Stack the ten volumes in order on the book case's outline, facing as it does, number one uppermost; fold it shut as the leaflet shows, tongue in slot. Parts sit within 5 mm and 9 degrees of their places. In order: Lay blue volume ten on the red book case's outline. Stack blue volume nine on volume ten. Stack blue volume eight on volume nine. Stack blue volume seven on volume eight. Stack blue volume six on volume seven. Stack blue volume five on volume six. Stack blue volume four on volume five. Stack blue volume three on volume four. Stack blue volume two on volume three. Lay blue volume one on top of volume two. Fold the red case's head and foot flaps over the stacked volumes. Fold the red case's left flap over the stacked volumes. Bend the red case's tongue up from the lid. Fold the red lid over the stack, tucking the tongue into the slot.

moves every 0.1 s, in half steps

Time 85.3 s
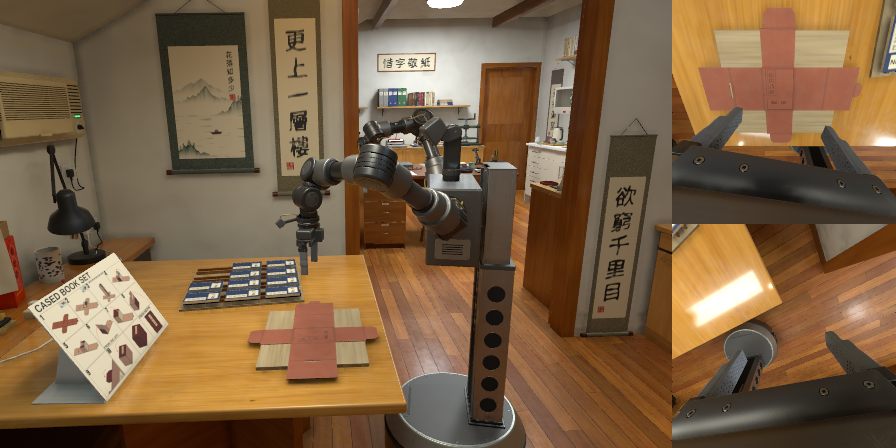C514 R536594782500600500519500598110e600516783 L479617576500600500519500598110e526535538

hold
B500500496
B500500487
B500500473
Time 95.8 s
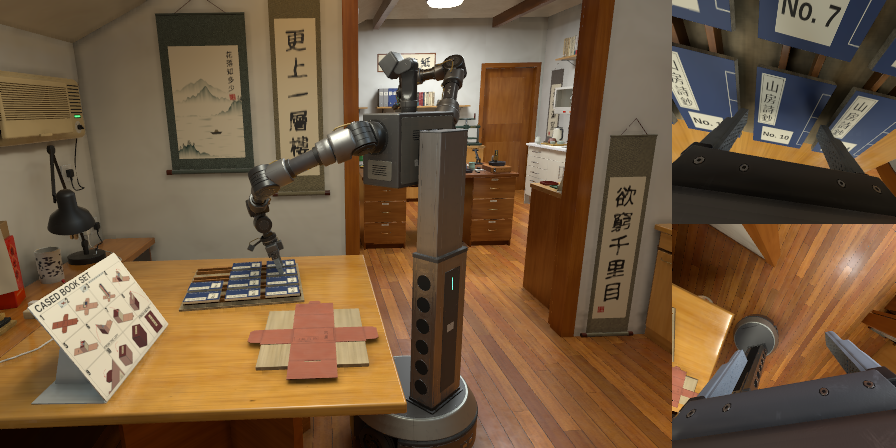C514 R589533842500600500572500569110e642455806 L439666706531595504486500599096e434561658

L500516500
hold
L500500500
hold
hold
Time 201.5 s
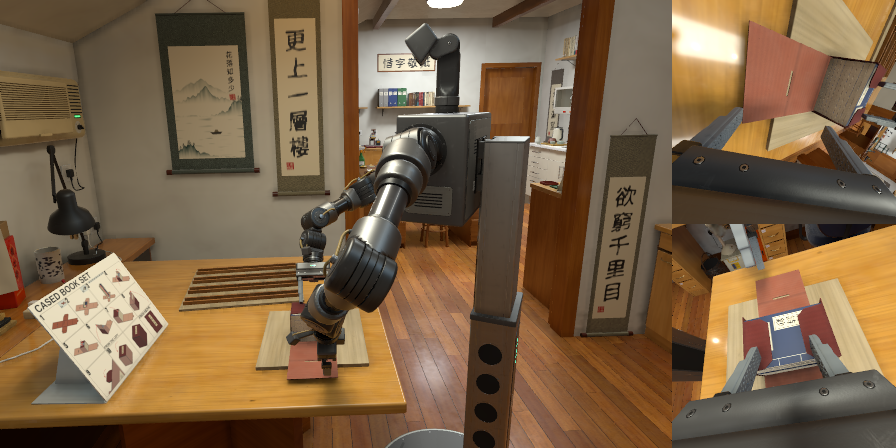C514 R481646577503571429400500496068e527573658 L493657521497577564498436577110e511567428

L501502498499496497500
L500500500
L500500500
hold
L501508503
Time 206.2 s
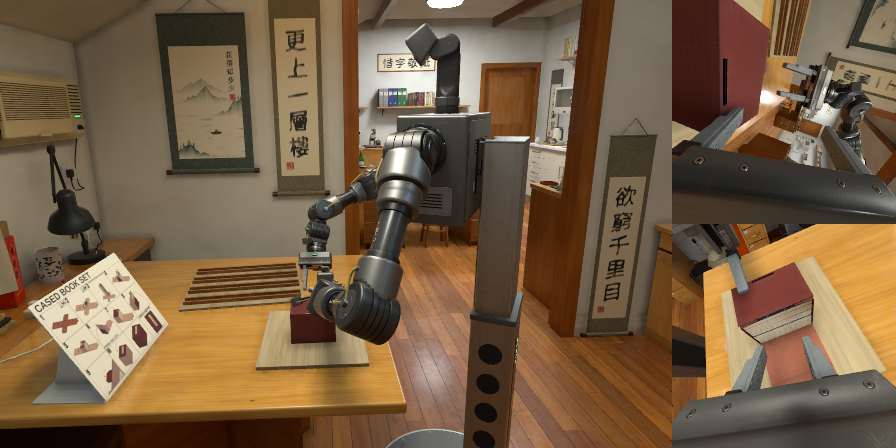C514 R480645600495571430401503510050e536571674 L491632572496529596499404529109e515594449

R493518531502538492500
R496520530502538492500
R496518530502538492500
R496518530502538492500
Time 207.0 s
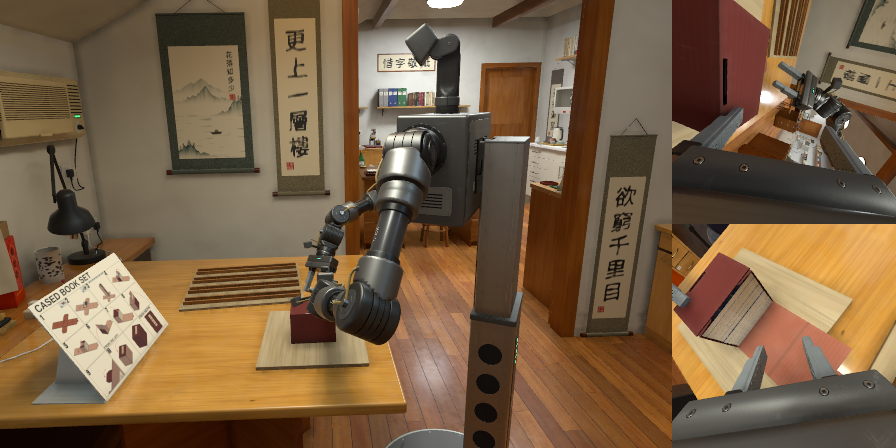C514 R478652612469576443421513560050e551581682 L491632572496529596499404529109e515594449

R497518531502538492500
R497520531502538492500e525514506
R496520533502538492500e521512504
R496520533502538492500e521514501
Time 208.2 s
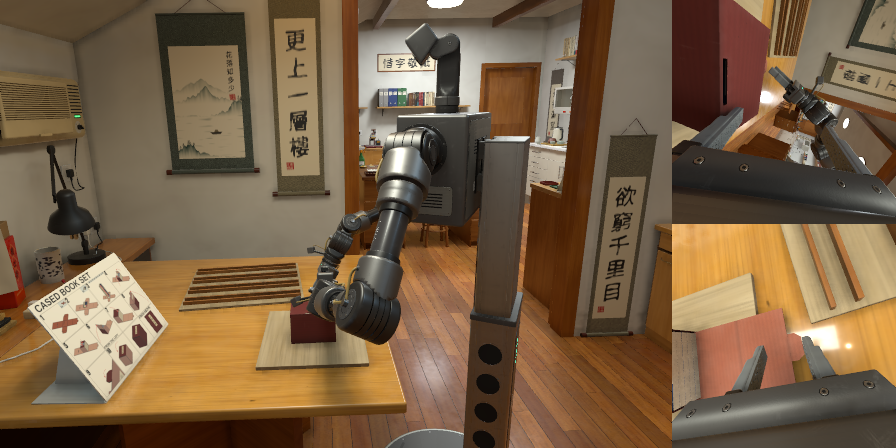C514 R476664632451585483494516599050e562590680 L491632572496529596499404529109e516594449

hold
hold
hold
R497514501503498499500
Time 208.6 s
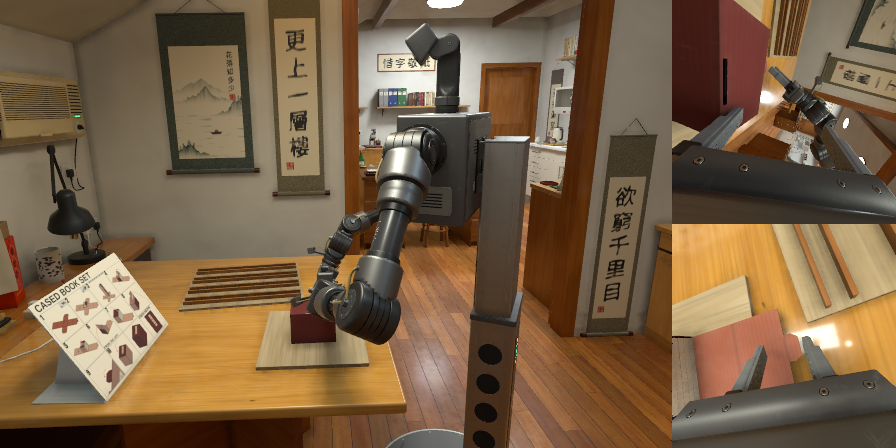C514 R476664633451585484496516599050e562590680 L491632572496529596499404529109e516594449

R493526500
R492532498503496499500
R493528496504496500500
R496518491504498500500
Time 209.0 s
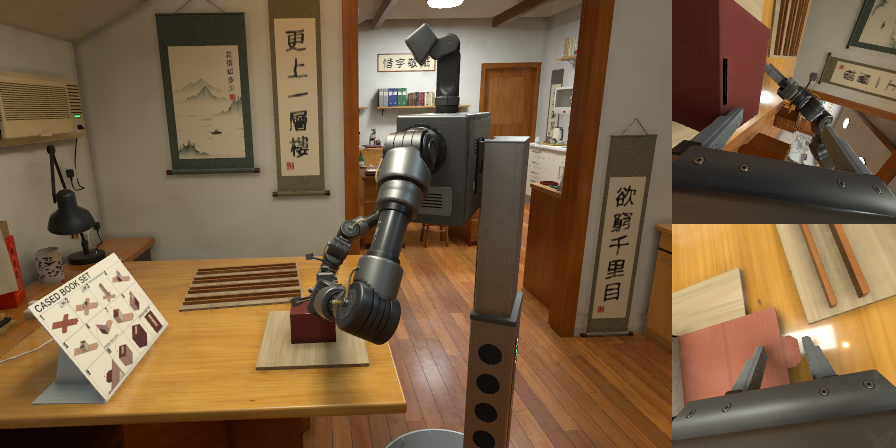C514 R475670632451586485494513599050e560592677 L491632572496529596499404529109e516594449

R499506490506500501500
R501498491518500502500
R501494491529500502500e481498486
R499490490534500502500
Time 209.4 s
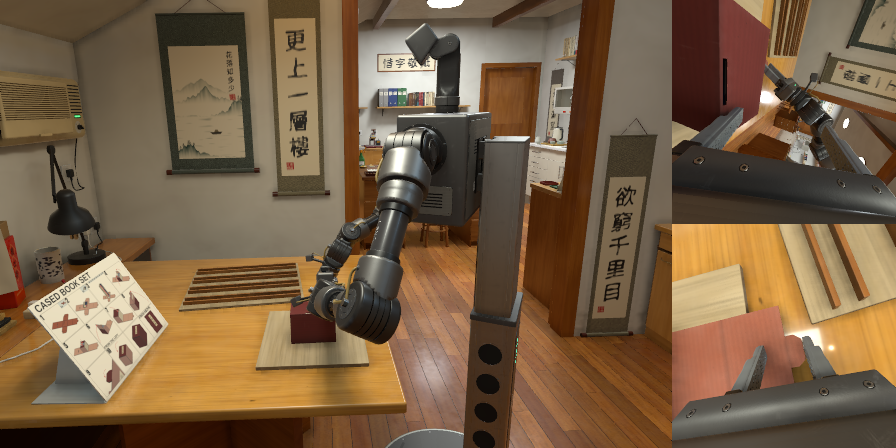C514 R475670631450587498494498600051e558592674 L491632572496529596499404529109e516594449

R499490486534500502500
R501490479528500501500
R502492473516500501500
R502496471503498499500
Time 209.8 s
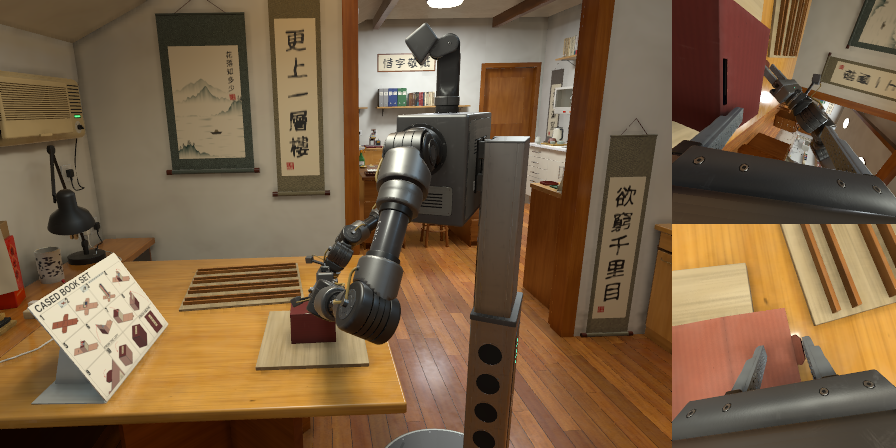C514 R475668627449585513495482598050e554593670 L491632572496529596499404529109e516594449

R501498472488498500500
R500502477475500499500
R501506484466500498500
R501508491466500498500
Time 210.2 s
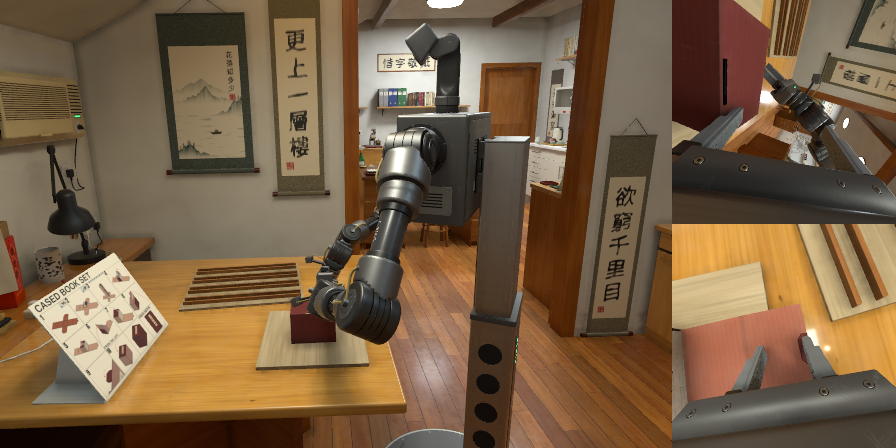C514 R475668623450587498494499600050e556594669 L491632572496529596499404529109e516594449

R500508496471500498500e516500517
R499504497481500500500
R499498502491500499500
R500488504494500499500
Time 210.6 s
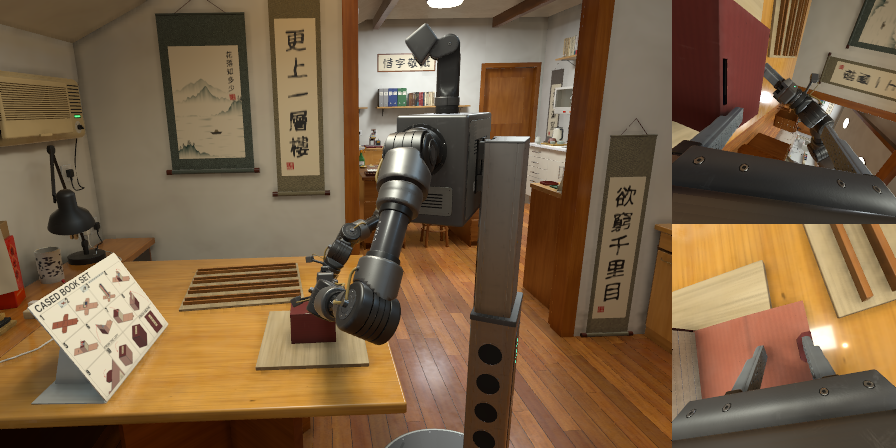C514 R475669622451586488494511599050e559594672 L491632572496529596499404529109e516594449

R498476508491500499500
R498468515484500499500
R496468521479500499500
R486482527478500498500
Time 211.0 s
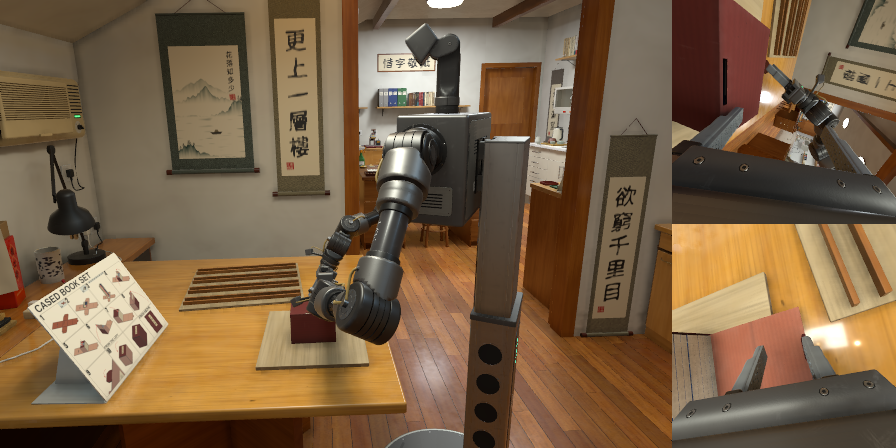C514 R475663626451584478494523597050e560592676 L491632572496529596499404529109e516594449

R474496524478500498500
R468506518482500498500
R470508510488500500500
R482506506
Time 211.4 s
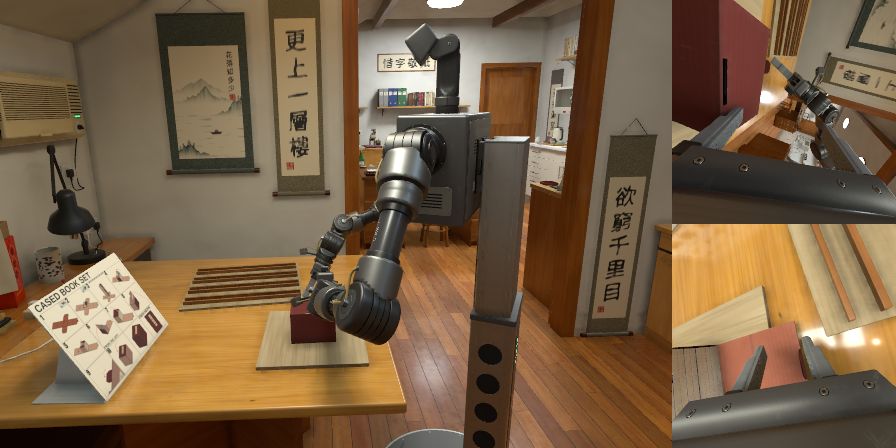C514 R469663629452582468495533594050e558591676 L491632572496529596499404529109e516594449

hold
R500502500
hold
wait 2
R499516497491500499500
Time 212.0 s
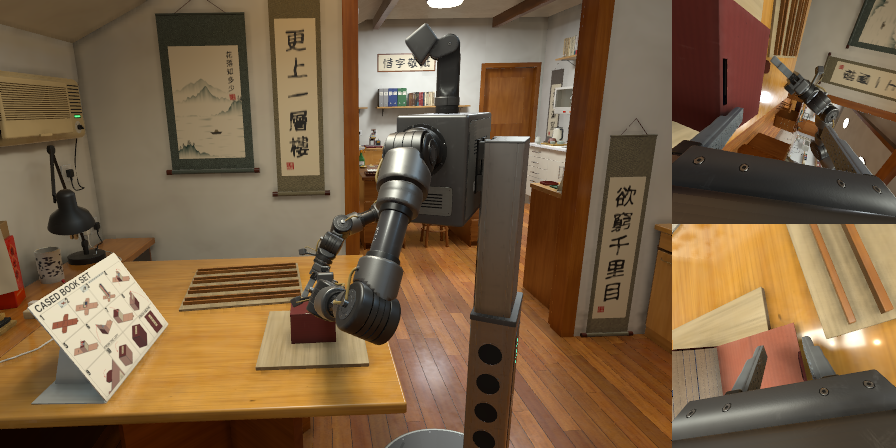C514 R469664629452582468494533594050e557591676 L491632572496529596499404529109e516594449

R499530494484498499500
R501532491486498501500
R499520490490500501500
R498506487
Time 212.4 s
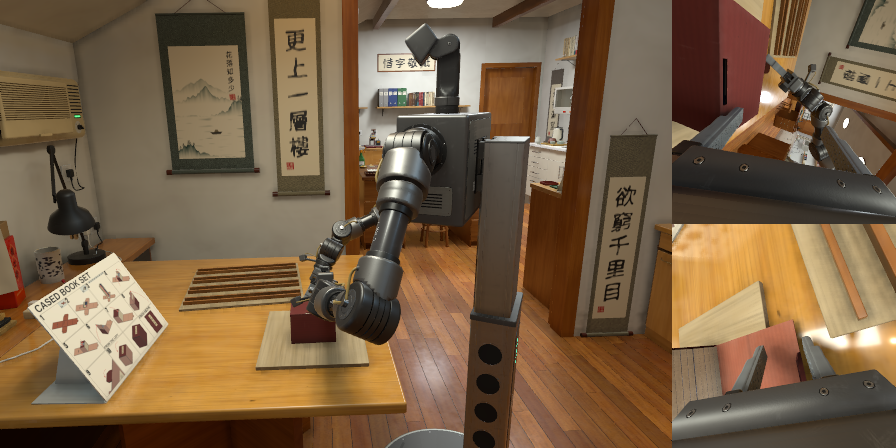C514 R469669627452578460494542591050e557593673 L491632572496529596499404529109e516594449

R499494490
R500480493
R501470494e499488516
R501458491498500499500
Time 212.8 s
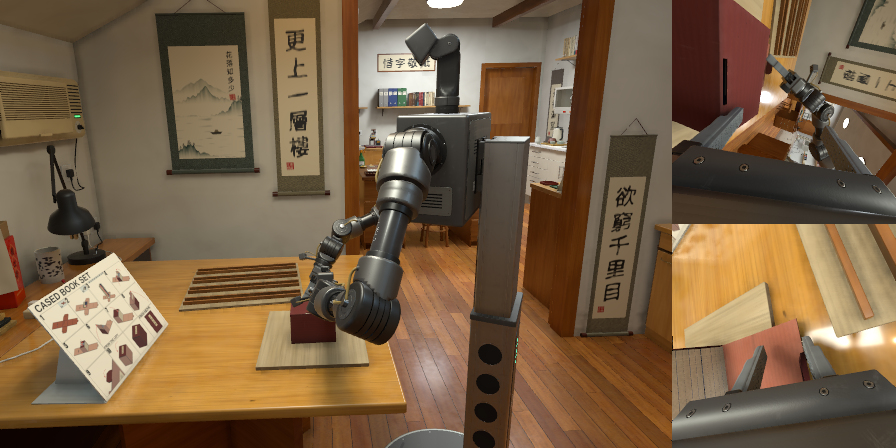C514 R469666626452578460494542590051e558592674 L491632572496529596499404529109e516594449

R501448487496498500500
R501434479491498499500
R500424469488500500500
R501416461487500499500
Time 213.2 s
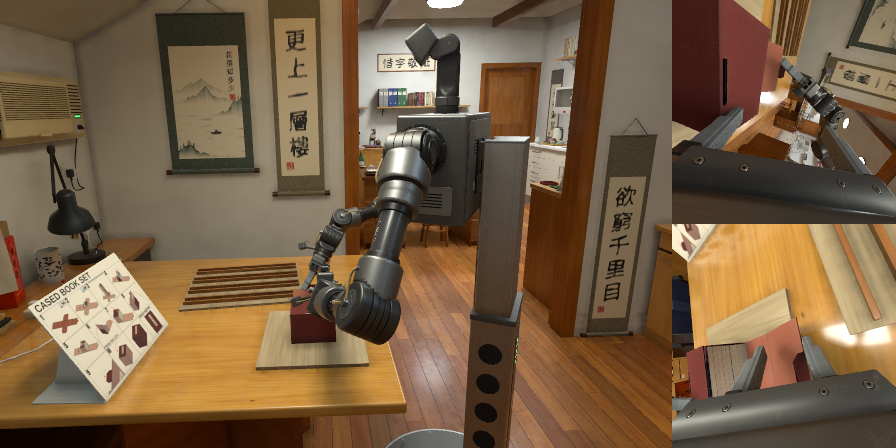C514 R469653622453577456494547588050e558589678 L491632572496529596499404529109e516594449

R502416454485500498500
R501420444482500498500
R502426436482500498500
R503438427482498498500e481496488
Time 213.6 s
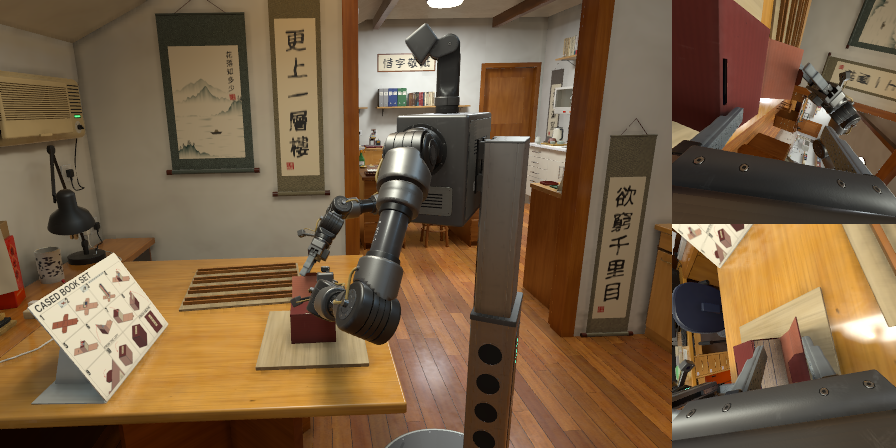C514 R470636611453572448495556583050e556588678 L491632572496529596499404529109e516594449

R504446420485498498500
R505458416489496495500
R504468413491496495500
R504480413494494494500
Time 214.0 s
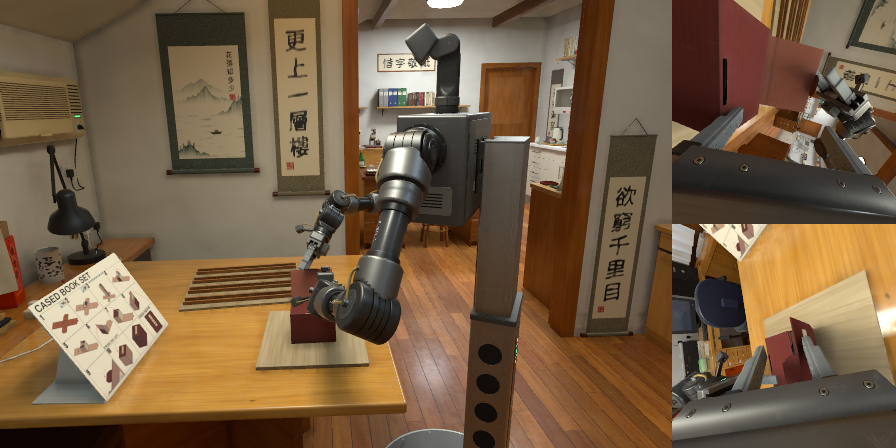C514 R470628596456568442495563578050e550588672 L491632572496529596499404529109e516594449

R504490420497494493500
R505498428498492492500
R504504432497492489500
R503510438496490488500
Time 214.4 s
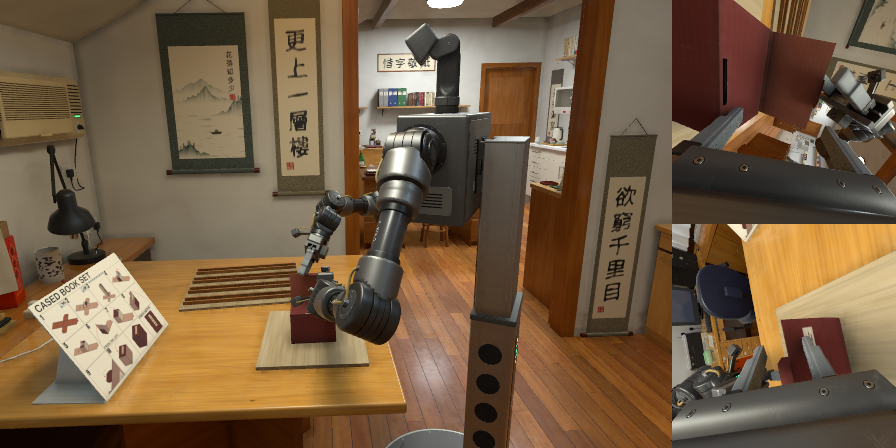C514 R472626578464569438495565576050e542588662 L491632572496529596499404529109e516594449

R501516444491488488500
R503524450487488487500
R503528457482488487500
R502528466483490489500
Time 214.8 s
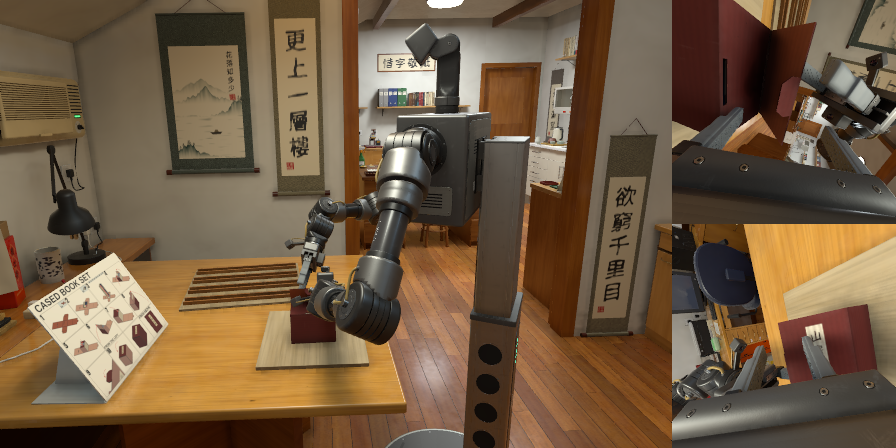C514 R472630568474568431495570571050e538588654 L491632572496529596499404529109e516594449

R501526475485492491500
R501516487
R500506496
hold
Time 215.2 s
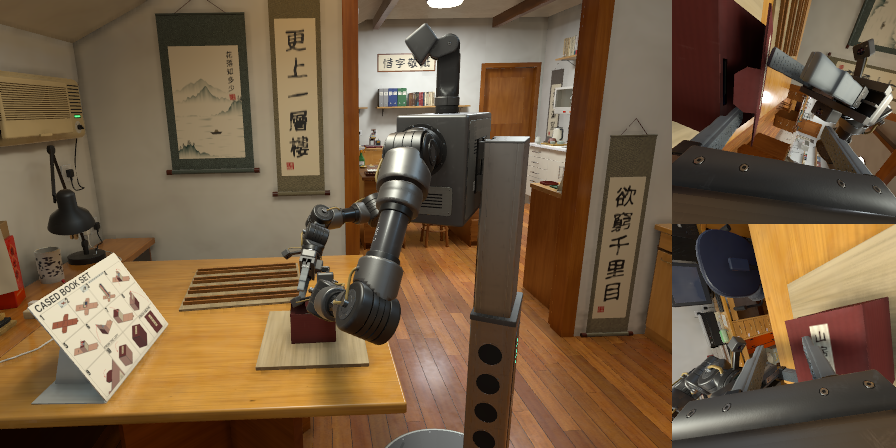C514 R472634564481563424496576564050e537589650 L491632572496529596499404529109e516594449

hold
R500500500497500501500 L500498496
L500492488
R500500500500500500500 L502490466
L499496448
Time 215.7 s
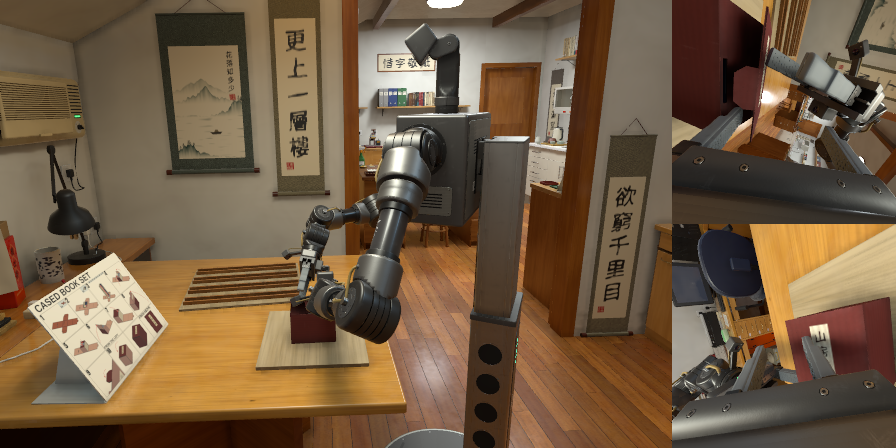C514 R472634564481562424496577564050e537589650 L491631569496529596499404529110e516592446

L495516447
L489534465
L485538491
L486528510
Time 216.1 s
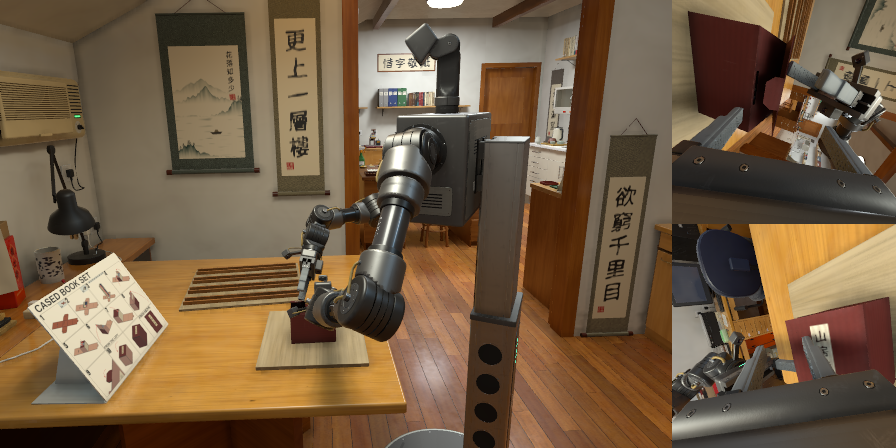C514 R472634564481562424495577564050e537589650 L490635561496529596499404529110e516589443

L490516520
L496506518
L498502511
hold
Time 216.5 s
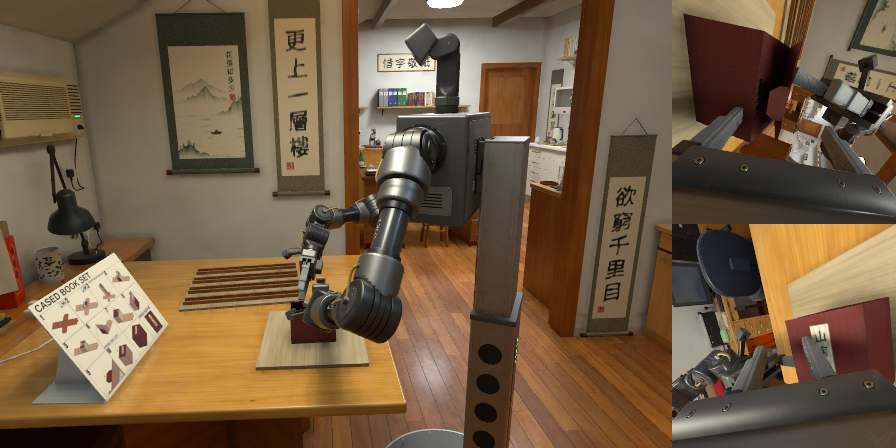C514 R472634564481562424496577564050e537589650 L488638565496529596499404529110e516592446

hold
R500502504
R499504509
R499506509
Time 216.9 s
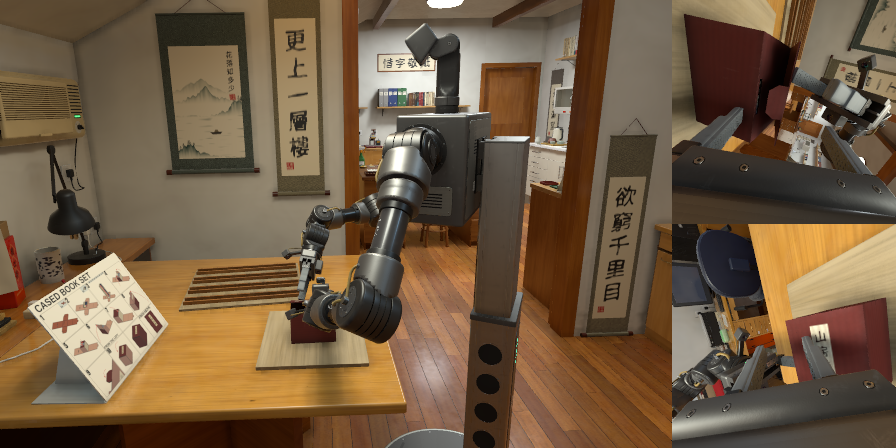C514 R472634565481562424495577564050e537589651 L488638565496529596498404529110e516592446

R500506504
R500508500
R500508500
R501508498
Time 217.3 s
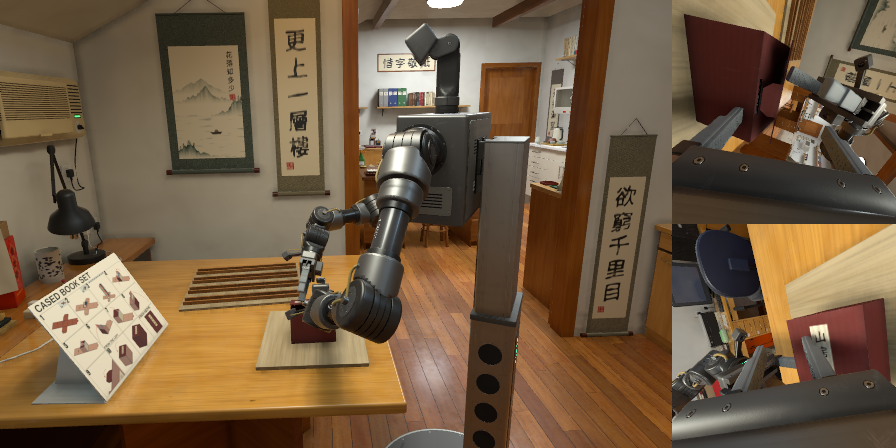C514 R472636565481562424495577564050e537589651 L488638565496529596498404529110e516592446

R499508497
R500508496
R500508496
hold
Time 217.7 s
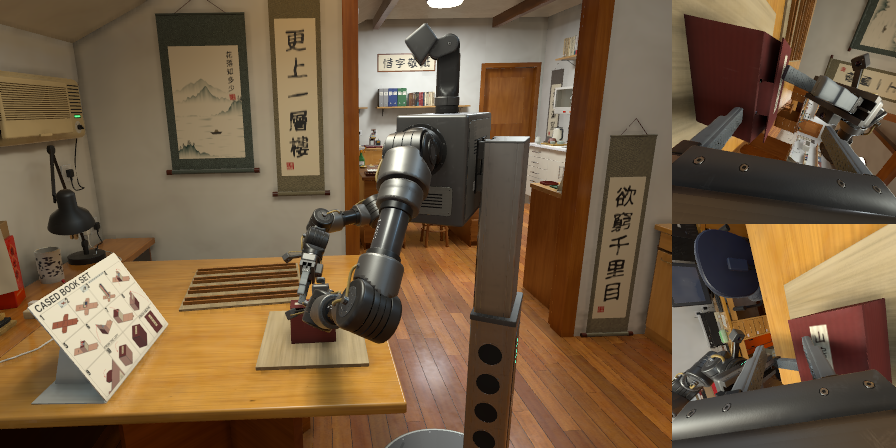C514 R472637565481562424495577564050e537590650 L488638565496529596498404529110e516592446

hold
hold
R499504497
R500508496
R500510496
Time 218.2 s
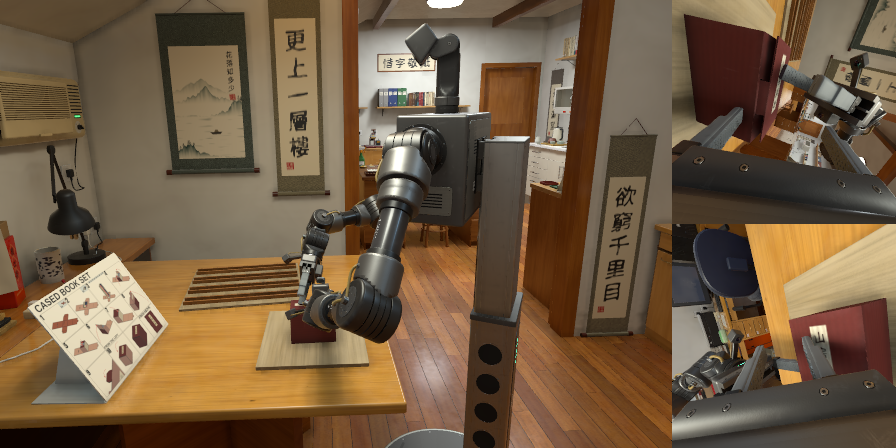C514 R472638564481562424495577564050e537590649 L488638565496529596499404529110e516592446

R500508496
R500506496
R501506498
hold
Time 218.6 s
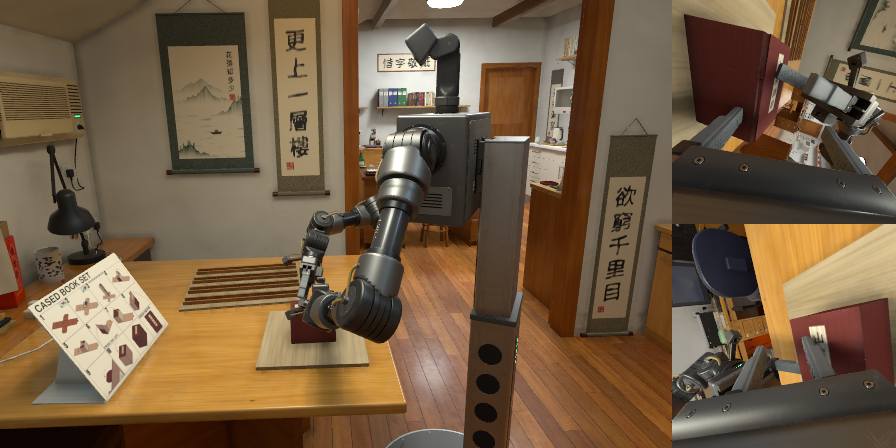C514 R472639563481562424495577564050e538590648 L488638565496529596499404529110e516592446

hold
R500490504 L501498491
R499476513 L500496477
R497462536 L502488459
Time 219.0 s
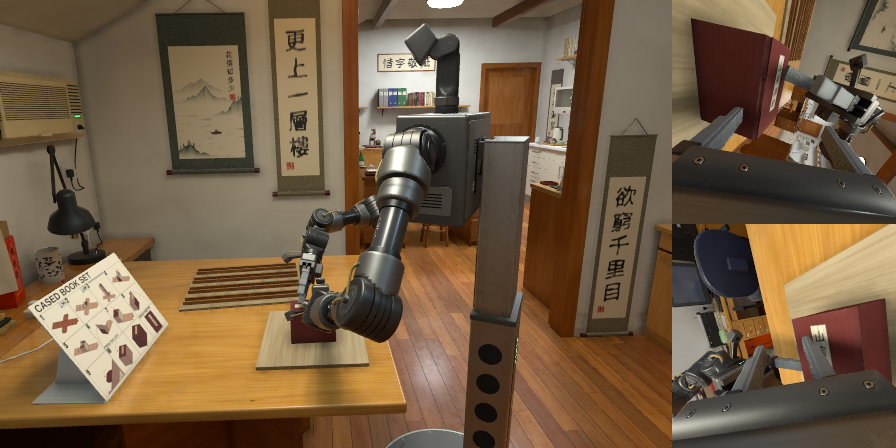C514 R472637565481562424495577564050e537590649 L488638563496529596499404529110e516590444

R497456559e501476552 L505476447
R494448574 L507466436
R495446581 L505460430
R497450578 L506462433
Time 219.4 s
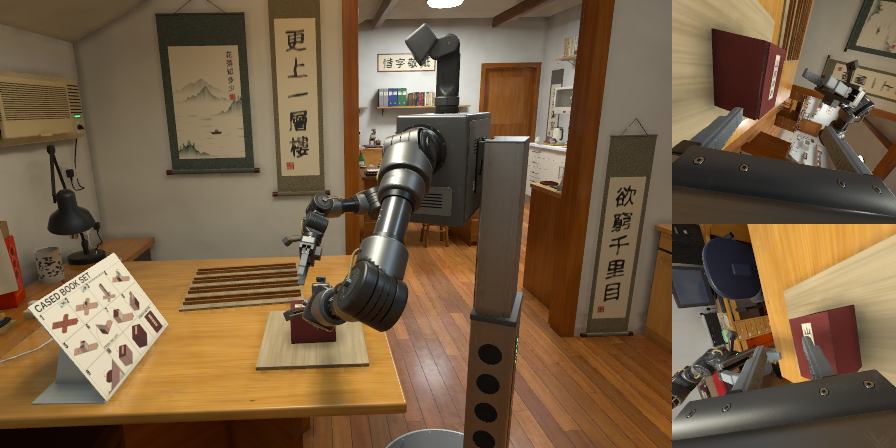C514 R471627579481562424496577564050e538584661 L489631550496529596499404529110e517579434

R496454571 L505466442
R498466553 L503476457
R497476536 L502484473
R498490518 L501492487
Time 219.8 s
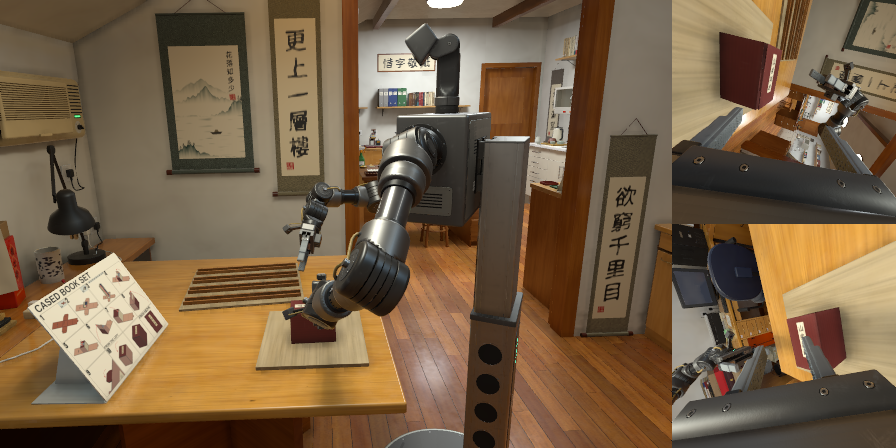C514 R471620591481562424495577564050e539580669 L489626540496529596499404529110e516568427

hold
hold
hold
hold
